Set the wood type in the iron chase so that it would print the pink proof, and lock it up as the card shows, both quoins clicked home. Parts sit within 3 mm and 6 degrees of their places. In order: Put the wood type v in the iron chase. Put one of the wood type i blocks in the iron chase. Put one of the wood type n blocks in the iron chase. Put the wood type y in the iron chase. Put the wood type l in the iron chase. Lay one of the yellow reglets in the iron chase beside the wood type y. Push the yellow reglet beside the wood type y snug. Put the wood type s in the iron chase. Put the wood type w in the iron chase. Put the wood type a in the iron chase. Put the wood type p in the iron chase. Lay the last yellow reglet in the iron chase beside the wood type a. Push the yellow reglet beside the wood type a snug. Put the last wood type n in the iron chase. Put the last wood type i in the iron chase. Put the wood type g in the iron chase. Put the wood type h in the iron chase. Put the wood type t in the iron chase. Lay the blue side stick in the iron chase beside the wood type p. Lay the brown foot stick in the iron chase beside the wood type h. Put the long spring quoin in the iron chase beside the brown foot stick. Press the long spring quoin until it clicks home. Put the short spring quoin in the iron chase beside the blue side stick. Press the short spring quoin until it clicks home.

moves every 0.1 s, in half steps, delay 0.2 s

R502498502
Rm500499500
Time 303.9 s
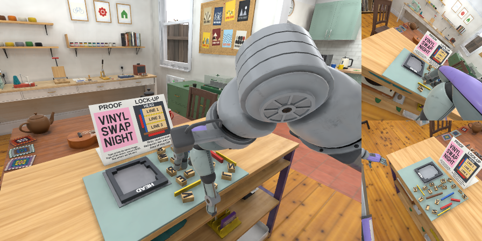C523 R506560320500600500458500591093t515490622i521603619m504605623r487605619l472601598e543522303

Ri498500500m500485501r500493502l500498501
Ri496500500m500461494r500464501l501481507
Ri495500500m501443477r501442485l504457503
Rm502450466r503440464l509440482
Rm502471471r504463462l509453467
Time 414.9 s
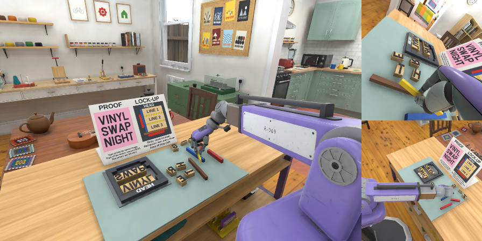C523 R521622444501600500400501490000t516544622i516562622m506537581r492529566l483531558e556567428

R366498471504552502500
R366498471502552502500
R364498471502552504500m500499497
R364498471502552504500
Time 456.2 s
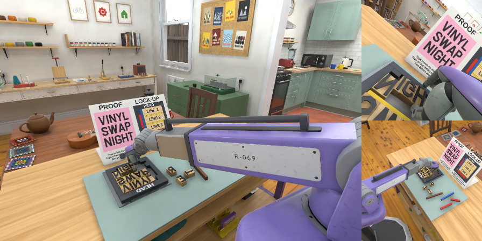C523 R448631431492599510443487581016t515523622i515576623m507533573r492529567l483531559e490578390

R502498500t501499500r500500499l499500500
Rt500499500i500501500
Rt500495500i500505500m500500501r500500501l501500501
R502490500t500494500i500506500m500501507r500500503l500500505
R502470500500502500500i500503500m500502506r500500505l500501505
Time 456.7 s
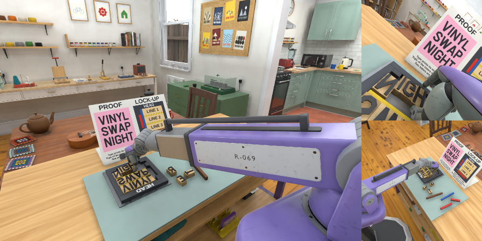C523 R448631430492599510443487581020t515521622i515578623m507533573r492529567l482531559e489578390

R520456497498514500500t500498500i500499500m500502506r500500505l500501508
R559454490496542498500m499502505l500501505
R599466484494568498500m500501503r499501503
R621480482494584498500m500501503r499501502l500501502
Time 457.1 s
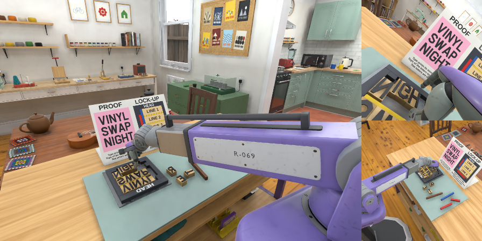C523 R450625430493599510449488585027t515515622i515581623m507535580r492529573l482532565e490574389

R632492480494592498500m500501503r500501502l500501502
R632496478494594498500r500501502
R632498478494594498500m500501502r500501502l500500502
R634500478492594499500m500500502
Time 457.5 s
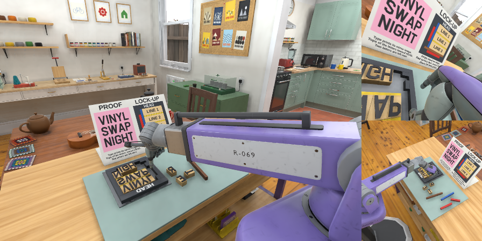C523 R475622426499600507504493600028t515515622i515580623m507536584r492530576l482533568e497568381

R630502480492590499500
R619508484494582500500m500500502l500500501
R597510486494568500500
R571510488496550500500l500500501
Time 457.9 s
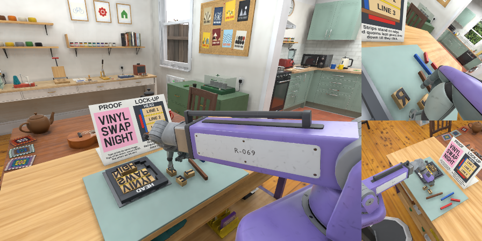C523 R501622422500600502563498578028t515515622i515580623m507536586r492531578l482532569e504567380

R545506493498532500500
R522504497498516498500
hold
hold
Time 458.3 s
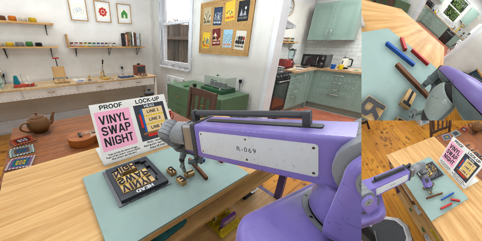C523 R513624420499600501584500555028t515515622i515580623m507536587r492531578l482532570e510568384

hold
hold
R499504510
R497510520
R497514518
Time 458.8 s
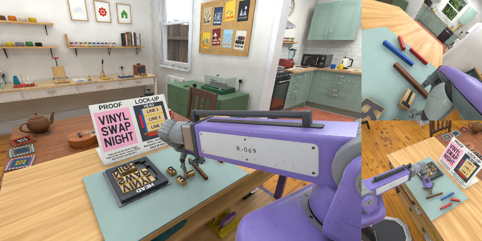C523 R514624420501600500584500554028t515515622i515580623m507536587r492531578l482532570e510568385

R499516508
R500518500
R502520498
R502520500
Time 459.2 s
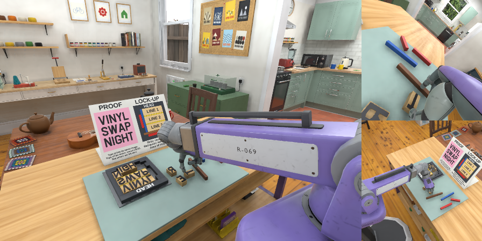C523 R513628423501600500584500554028t515515622i515580623m507536587r492531578l482532570e508571388

R502518500
R502512500
R502508500
hold
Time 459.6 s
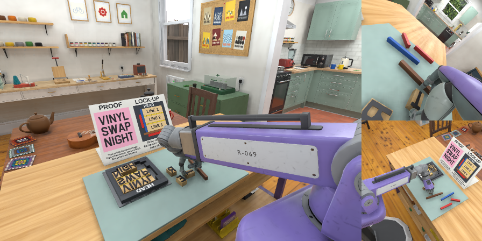C523 R513632423501600500584500554028t515515622i515580623m507536587r492531578l482532570e508574388

hold
hold
Rt500502500
R502500498t500506500i499496500
Rt500509500i499492500
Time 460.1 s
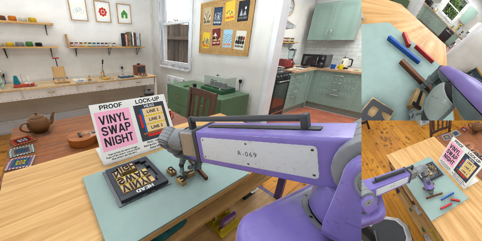C523 R513633423501600500584500554028t515515622i515580623m507536587r492531578l482532570e508575388

R502500500t500509500i500492500
Ri500494500
Rt500498499i501490499m500500499r500500499l501500500
Rt501502498i501486499m500498496r500499496l501499497
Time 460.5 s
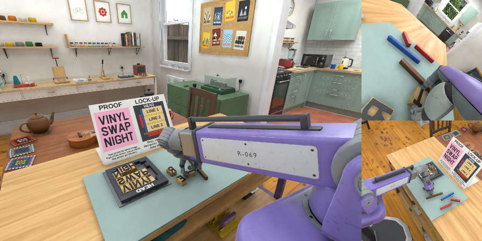C523 R513633423501600500584500554019t515521623i515575623m507536587r492531578l482532570e508575388

Rt501504498i501488499l502499496
Rt501510498i501489499m500498496r500499496
R502500500m500498496r500499496l502500496
Rt501510499m500498496r500499496l501499496
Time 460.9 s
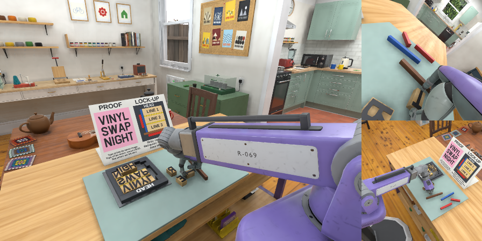C523 R513633423501600500584500554020t515516622i515569623m507534583r492530575l483531567e508575388

Rm500499496r500499496l501499496
Rm500499496r500499496l501500497
Rt501510498m500499496r500499496
hold
R500490500m500500497r500500497l500500499
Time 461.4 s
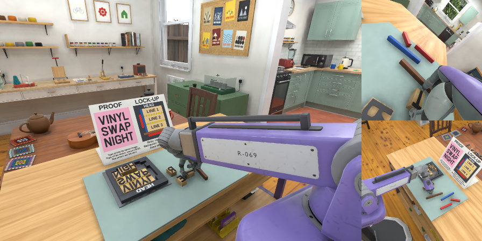C523 R513633423500600500584500554019t515516622i515568623m507533578r492529570l484530561e508575388

R500472500
R484454503500486502500
R455446509500462502500m500500498r500500498
R423454517500438500500
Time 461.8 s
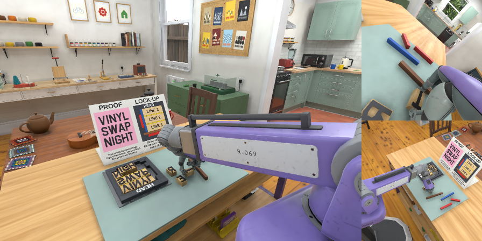C523 R512629423500600500584500555019t515516622i515568623m507532574r492528568l483531559e508573388

R398476524502418500500
R384492527502406502500
R380498526500404502500
R378500526500402502500
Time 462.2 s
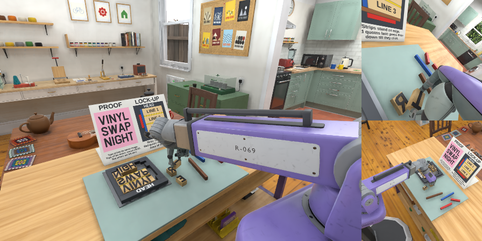C523 R495622427501600500550500586019t515516622i515568623m507532573r492528567l483531559e503567385

R378500528502402502500
R386502527502406504500
R398506524500416504500
R421508519500434504500
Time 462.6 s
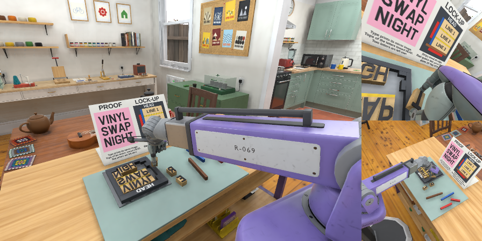C523 R470622432502600500485501599019t515516622i515568623m507532573r492528567l483531559e497567388

R443508514500452504500
R467504510500470504500
hold
hold
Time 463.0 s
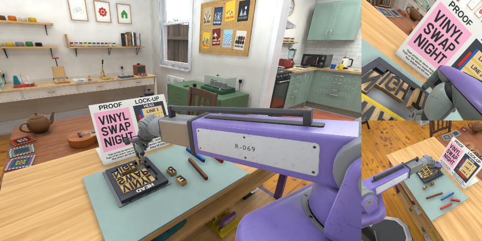C523 R455624435501600500445501584019t515516622i515568623m507532573r492528567l483531559e491568397

hold
R502508500508502506500
R502518502515504511500
R502524500519502513500
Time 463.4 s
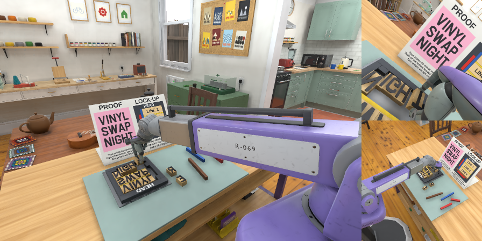C523 R454624436500600500443500582019t515516622i515568623m507532573r492528567l483531559e491569398

R502522496515500511500
R502518494
R500512496
R500506498
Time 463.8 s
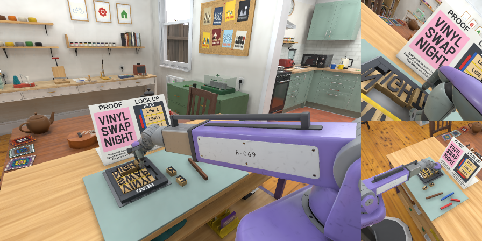C523 R454629436492599511444486582019t515516622i515568623m507532573r492528567l483531559e494576394

R498502498
hold
hold
hold
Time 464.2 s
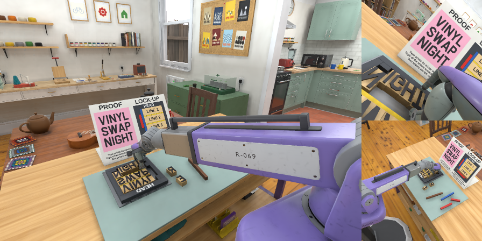C523 R453631436492599511444486582019t515516622i515568623m507532573r492528567l483531559e494578393

Rt501505500i501496500
R502500498t501500500i500499500r500500501
Rt500499500i500501500r500500501
Rr500500499
R502498500t500499500i500501500r500500499
Rt500499500i500501500
Rt500495500i500505500m500500501r499500500
Ri500511500m500501503r500500503l499501504
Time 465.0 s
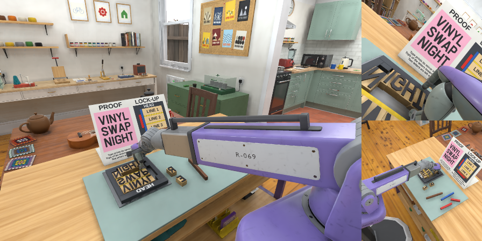C523 R453631435492599511444486582022t515514622i515570623m507532573r492528568l483531559e494578393

Rt500498500i500511500m500500507l499500505
Ri500506500m499502509r500501503
Rt500501500i500501500r499501503l500500505
Ri500499500m500503506r499501503l500501505
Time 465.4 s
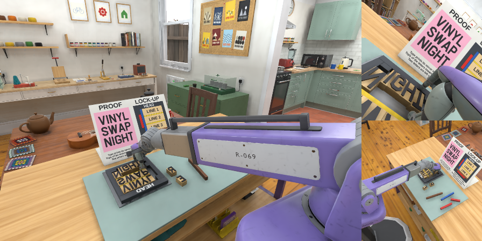C523 R453631435492599511444486582031t515510622i515579623m507533576r492528570l482531562e494578393

Rt500501500m500501503r500501503
Rt500502500m500501503r500501503l500501503
Rt500502500m500501502
R504494498t500503500r500501502l500501502
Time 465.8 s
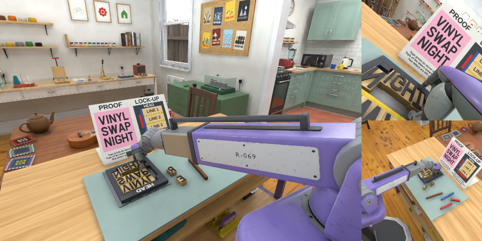C523 R453631435492599511444486582031t515512622i515580623m506535585r492530576l482531568e494578393

R504490496t500503500l500501502
R504484494
R504476496
R504474498
hold
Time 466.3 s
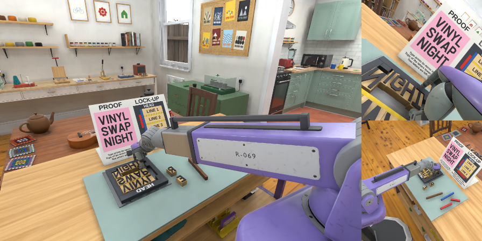C523 R453630435492599511444486582028t515515622i515580623m506536586r492531578l482532570e494577392

R502492500
hold
hold
R517484509500488500500t500499500i500503500
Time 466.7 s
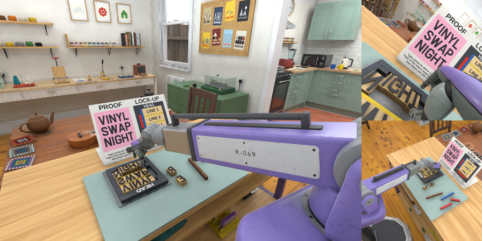C523 R454626435492599511444486582028t515515622i515580623m506536586r492531578l482532570e494574392

R537472520498474498500t500502500i500499500
R562474536496458498500t500506500i500495500
R579486545496446498500t500504500i500491500
R595494556496432496500i500492500
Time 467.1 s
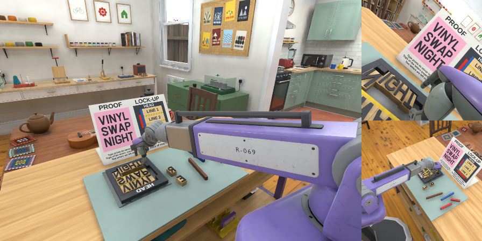C523 R457624437492599510438487577028t515515622i515581623m506536586r492531578l482532570e499571395

R604498563496422496500
R612498569496416496500
R616496570496414494500t500501500
R616496570497414492500t500503500
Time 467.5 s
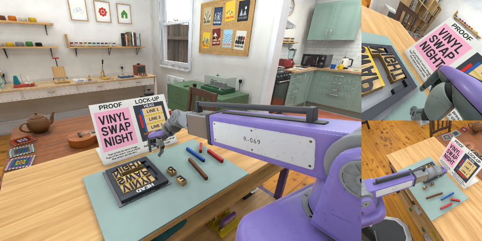C523 R474622447493600504410491543019t515519622i515572623m506536586r492531578l482532570e518569415

R614498567499414492500t500504500
R610504563499418492500
R599510556501428492500
R579512545501442492500
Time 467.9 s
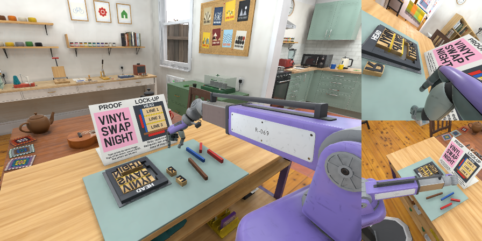C523 R497622460495600500401495485017t515522622i515571623m506536586r492531578l482532570e535569445

R558512532500458494500
R535508518498476496500
R516504507498490496500
hold
